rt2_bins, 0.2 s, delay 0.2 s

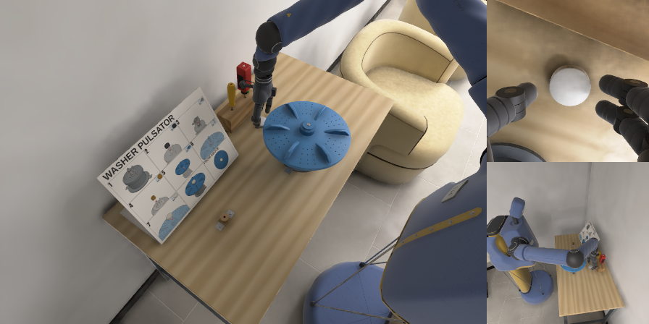R 783 -201 48, 0 0 -100, 31 -95 0, 64, tips 0 -44 177, 15 42 178, -15 43 178. Base. Camera 334 503 940, 34 -45 -82, -80 -60 0

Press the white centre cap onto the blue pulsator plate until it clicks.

0 128 128 123 128 128 128 147 128 128 128 128 128 128 128 128 128 128 128 128
